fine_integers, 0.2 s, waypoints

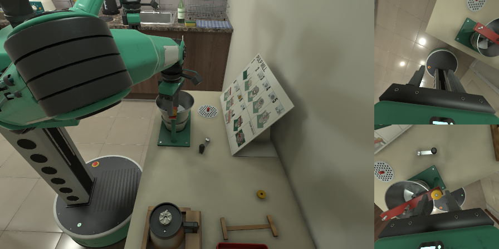R 479 -129 195, 1 0 -100, -45 -89 0, 45. L 349 203 312, -1 -1 -100, 11 -99 1, 60. Base. Camera 450 -674 624, 11 72 -68, 99 -13 2
47935,-12894,19465,-30550,7217,-99,4487,34885,20283,31169,31295,1733,-122,6002,0,0,0

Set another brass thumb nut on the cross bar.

50225,-15177,20904,-30816,6013,-87,4987,34857,20290,31183,31304,1733,-115,6002,-2,7,1
